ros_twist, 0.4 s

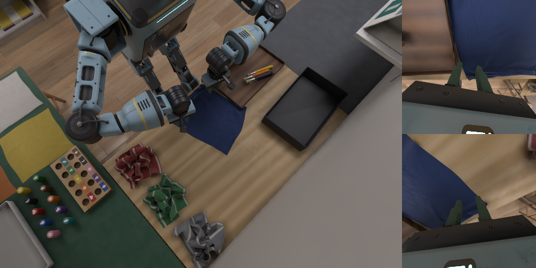R 393 -214 77, -2 0 -100, -36 -93 1, 32. L 377 -4 78, -4 0 -100, -25 -97 1, 32. Base. Camera 721 -421 1004, -23 23 -94, 70 71 0

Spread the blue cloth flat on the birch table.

right_twist: {linear: {x: 0.137, y: 0.044, z: 0.006}, angular: {x: 0.00, y: -0.04, z: -0.58}}
right_gripper: {position: 0.032}
left_twist: {linear: {x: 0.105, y: 0.018, z: 0.007}, angular: {x: -0.03, y: -0.04, z: -0.46}}
left_gripper: {position: 0.032}
cmd_vel: {linear: {x: 0.000, y: 0.000}, angular: {z: 0.000}}
